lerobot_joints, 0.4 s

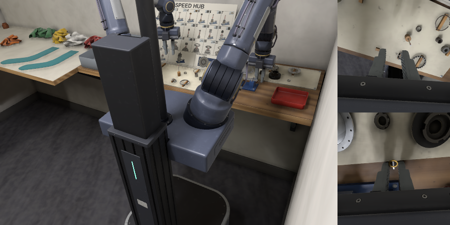R joints -7 41 -14 99 -17 40 9, 486 -228 855, 1 0 -100, 0 -100 0, 15. L joints -1 15 9 115 -27 56 41, 384 197 977, 0 0 -100, 25 -97 0, 27. Torso joints 517. Base. Camera -661 -476 1501, 67 46 -58, 51 -86 -9
{"right_j1.pos": -7.1, "right_j2.pos": 41.4, "right_j3.pos": -13.7, "right_j4.pos": 98.8, "right_j5.pos": -17.0, "right_j6.pos": 40.3, "right_j7.pos": 9.5, "right_grip.pos": 14, "left_j1.pos": -1.0, "left_j2.pos": 15.4, "left_j3.pos": 9.1, "left_j4.pos": 115.4, "left_j5.pos": -27.3, "left_j6.pos": 56.1, "left_j7.pos": 41.2, "left_grip.pos": 24, "t1.pos": 517.4, "forward.pos": 0.0, "left.pos": 0.0, "turn_left.pos": 0.0}

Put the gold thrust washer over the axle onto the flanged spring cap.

{"right_j1.pos": -8.5, "right_j2.pos": 38.6, "right_j3.pos": -13.6, "right_j4.pos": 98.6, "right_j5.pos": -16.8, "right_j6.pos": 43.9, "right_j7.pos": 9.7, "right_grip.pos": 10, "left_j1.pos": -1.0, "left_j2.pos": 15.3, "left_j3.pos": 9.1, "left_j4.pos": 115.5, "left_j5.pos": -27.3, "left_j6.pos": 56.0, "left_j7.pos": 41.2, "left_grip.pos": 24, "t1.pos": 517.5, "forward.pos": 0.1, "left.pos": 0.0, "turn_left.pos": 0.0}
